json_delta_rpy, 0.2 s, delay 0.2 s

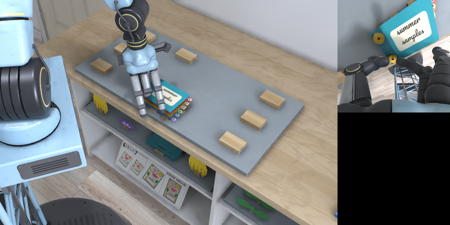R 402 204 70, 6 -4 -100, -2 -100 4, 15, tips 0 -23 158, 30 105 171, 0 16 160, -30 105 171. Camera 183 -741 973, 21 66 -72, 95 -31 0

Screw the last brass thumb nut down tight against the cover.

{"arm": {"position": {"x": -0.3, "y": 1.4, "z": 0.0}, "rotation": {"roll": 1.4, "pitch": 0.3, "yaw": -19.2}, "grip": 0.00}}
